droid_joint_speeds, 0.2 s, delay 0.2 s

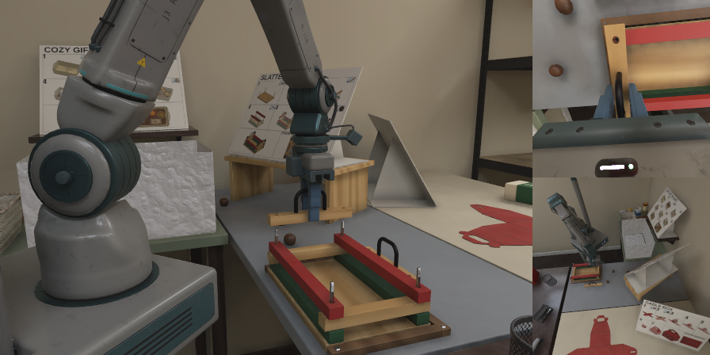R joints 64 24 44 125 -26 40 -138, 412 -178 120, 0 0 -100, -70 -72 0, 21. Torso joints 605. Base. Camera -311 -479 350, 86 47 -20, 48 -88 -2

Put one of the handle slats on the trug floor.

[-0.06, 0.06, -0.07, 0.02, -0.08, -0.07, 0.07, 1.00, 0.000, 0.000, 0.000, 0.00]
